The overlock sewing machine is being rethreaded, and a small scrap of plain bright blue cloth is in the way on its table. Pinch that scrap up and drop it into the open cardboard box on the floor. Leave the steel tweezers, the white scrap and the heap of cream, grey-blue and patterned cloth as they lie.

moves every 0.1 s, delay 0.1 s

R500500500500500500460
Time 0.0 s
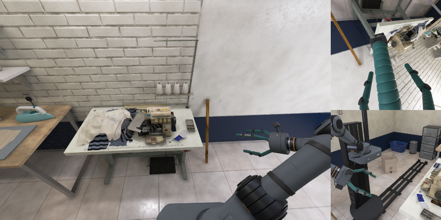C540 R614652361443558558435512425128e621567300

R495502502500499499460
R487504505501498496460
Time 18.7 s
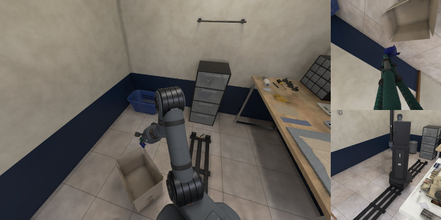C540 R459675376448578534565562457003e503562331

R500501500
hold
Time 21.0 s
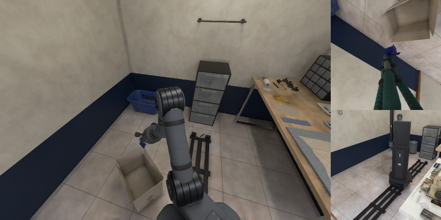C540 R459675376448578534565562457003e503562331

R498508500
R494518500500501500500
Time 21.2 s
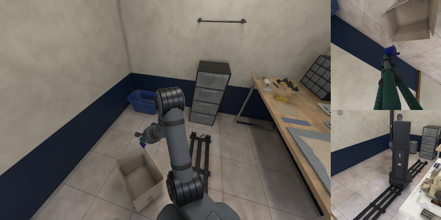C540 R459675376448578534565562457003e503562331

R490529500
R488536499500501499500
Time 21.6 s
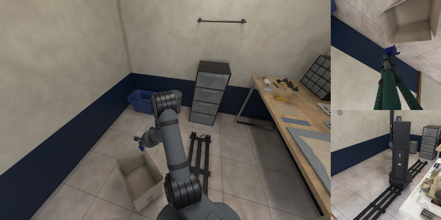C540 R455687376448578534565562456003e497572338

R484549499500502499500
R484549499500502499500
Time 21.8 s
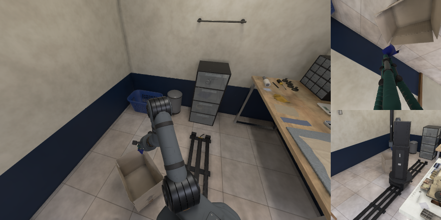C540 R451697376449579534565562455003e492581342

R485548499500502499500
R485549499500502499500
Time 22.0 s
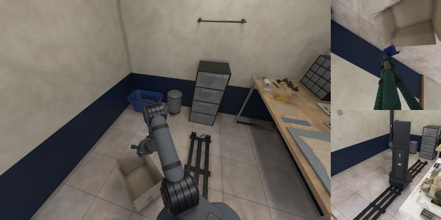C540 R448708376450579535564561454003e487591345

R486549499500502499500
R487550499500503499500
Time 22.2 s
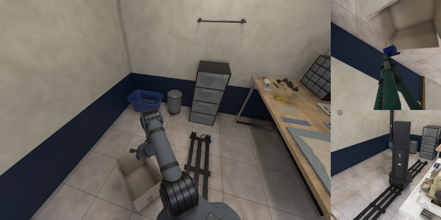C540 R445719376451580535564561453003e483602346

R489550499
R490550499500502499500
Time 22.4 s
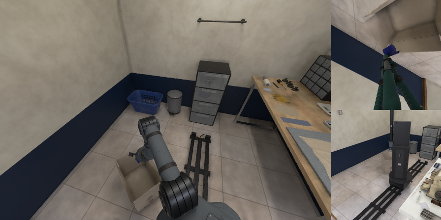C540 R442730376452580536564560451003e479613346

R492550499
R494550499500502500500
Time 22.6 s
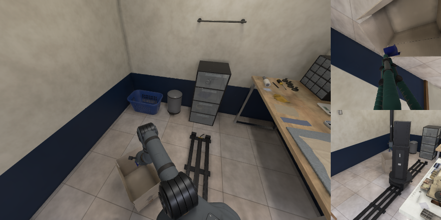C540 R439741375453580536563560451003e477624345

R497551500500502500500
R498550500500503499500
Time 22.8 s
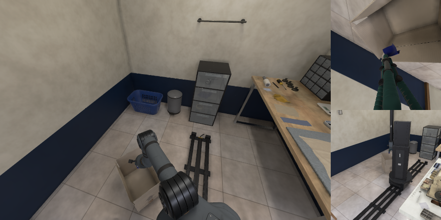C540 R438752375453580536563559450003e476635343

R499546500
R499541500
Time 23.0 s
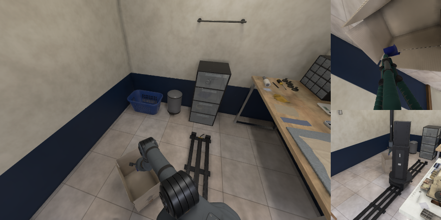C540 R437764375454581537562559448003e477646339

R499532500500501500500
R499522499500502500500
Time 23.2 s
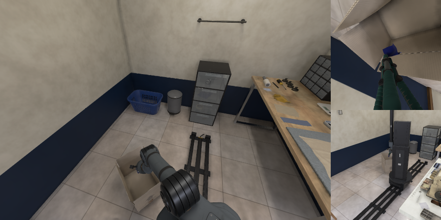C540 R437773375455581537562559448003e479657335

R500511500
hold
